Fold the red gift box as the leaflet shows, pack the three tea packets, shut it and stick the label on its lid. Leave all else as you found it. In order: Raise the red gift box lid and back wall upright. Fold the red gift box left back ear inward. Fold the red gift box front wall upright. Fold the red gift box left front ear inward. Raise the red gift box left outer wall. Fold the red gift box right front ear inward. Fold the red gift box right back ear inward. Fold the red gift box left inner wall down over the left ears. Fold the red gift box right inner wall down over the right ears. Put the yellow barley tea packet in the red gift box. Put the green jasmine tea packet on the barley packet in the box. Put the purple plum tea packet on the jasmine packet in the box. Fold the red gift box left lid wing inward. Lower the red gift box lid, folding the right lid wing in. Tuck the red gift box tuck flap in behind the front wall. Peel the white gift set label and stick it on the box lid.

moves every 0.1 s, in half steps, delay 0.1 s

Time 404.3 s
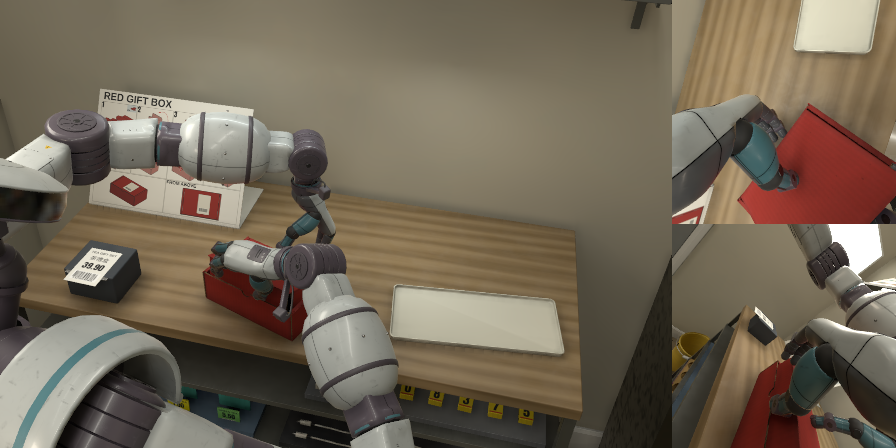C536 R456735522477585547417458536070t519512653i530603655m506603654e529743395 L482745552449579465435438455065t521487653i530403655m506399655e381670542

R502482463498506504500t502500501 L498516499t500497500
R532468447498516508500 L498520499t500497500i500501500
R555458437499524511500 L498522499
R566458438498528512500 L498522499t499497500
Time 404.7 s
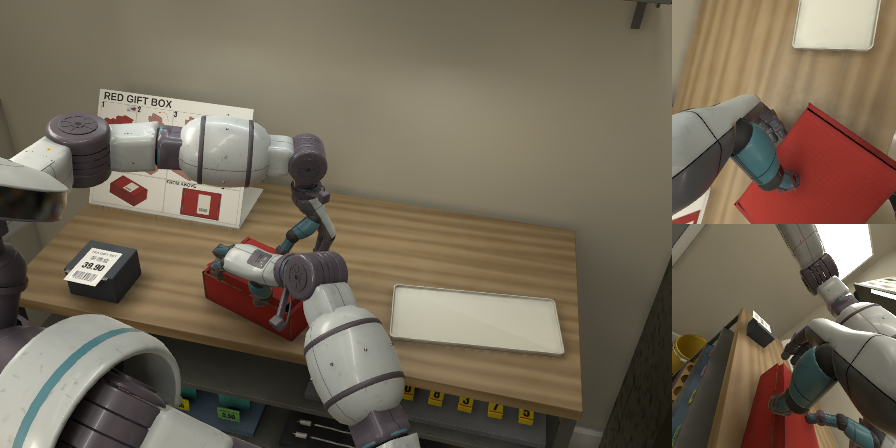C536 R459729513478585548422455543070t521512654i530603655m506603654e532741386 L482747553449579465435438455066t522489653i529404654m506401655e381671542

R573464447497530514500 L498524499i500499500
R583470457499530513500 L496526500
R593478469499528513500 L496522500t500496500e497504501
R597486481500528512500 L496518500
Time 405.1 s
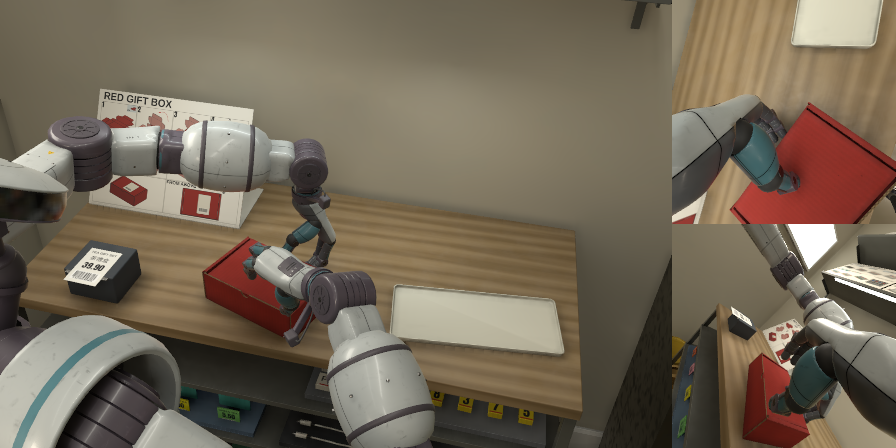C536 R476721502481583552438449559070t521512654i530603655m506603654e537732363 L482750552449579465435438455069t522491653i529403654m506401655e382673542

R602494490500526512500 L497502501
R600496496503526511500 L498474504
R581498499502520508500 L501448507
R538498498501510503500 L502430508t500498500i501495500m500496500e495462502
